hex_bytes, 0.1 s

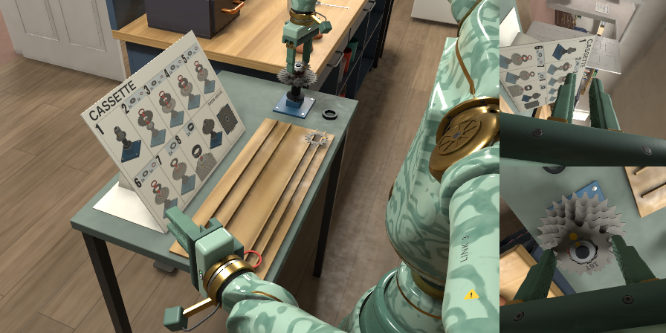R 144 591 1154, 0 100 -1, -63 0 -78, 66. L -106 505 470, -62 1 79, 0 -100 1, 17. Base. Camera 734, 1 64 77, 100 -1 0

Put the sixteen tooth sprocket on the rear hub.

8038038208008008006C6800800800800800800D7E800800800
